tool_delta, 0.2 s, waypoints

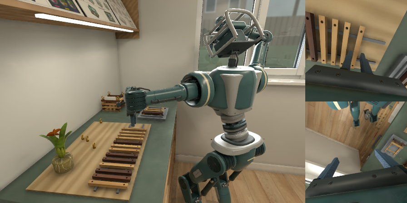R 448 93 1218, 0 100 0, -89 0 -46, 110. L -127 483 947, 0 100 0, 13 0 99, 24. Base. Camera 550, -1 34 94, 100 2 0

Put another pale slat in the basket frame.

R500500500 L500501505500500500500 B500500500
